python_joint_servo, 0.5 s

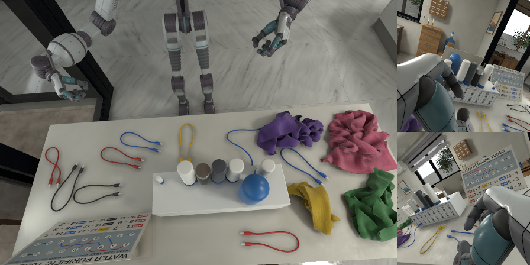R joints -2 31 34 97 106 -77 -7, 477 -472 184, 7 90 -43, 98 1 17, 12, tips 24 35 133, 26 81 135, 8 54 93. L joints -25 57 32 137 80 -35 46, 470 297 357, 24 -79 -56, -97 -17 -18, 12, tips 24 -36 133, 26 -81 135, 9 -55 93. Torso joints 553. Base. Camera 1105 71 970, -43 -2 -90, 5 100 -5
right.servo_j([-0.029, 0.550, 0.599, 1.700, 1.851, -1.347, -0.125])
right.gripper.move(0.012)
right.move_thumb(0.024, 0.035, 0.133)
right.move_index(0.026, 0.081, 0.135)
right.move_middle(0.008, 0.054, 0.093)
left.servo_j([-0.439, 1.002, 0.566, 2.400, 1.392, -0.608, 0.795])
left.gripper.move(0.012)
left.move_thumb(0.024, -0.036, 0.133)
left.move_index(0.026, -0.081, 0.135)
left.move_middle(0.009, -0.055, 0.093)
torso.move(0.553)
base.move(0.000, 0.000, 0.000)

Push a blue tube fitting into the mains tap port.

right.servo_j([-0.030, 0.549, 0.600, 1.703, 1.850, -1.347, -0.124])
left.servo_j([-0.440, 1.001, 0.568, 2.399, 1.396, -0.608, 0.791])
left.move_thumb(0.023, -0.036, 0.133)
left.move_index(0.025, -0.081, 0.135)
base.move(0.008, 0.053, -0.002)
